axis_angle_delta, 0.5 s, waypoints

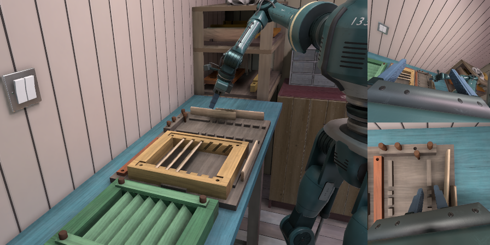R 335 -450 106, 33 -23 -92, -42 -90 8, 27. L 284 101 574, 59 -78 -18, -71 -62 35, 110. Base. Camera 713 720 529, -19 -90 -38, -97 22 -4

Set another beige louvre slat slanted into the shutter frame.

right position: -0.2 -6.6 -1.5; rotation: 0.41 0.04 -0.91 14.8
left position: 0.0 0.0 0.0
base: 0.0 0.0 0.0
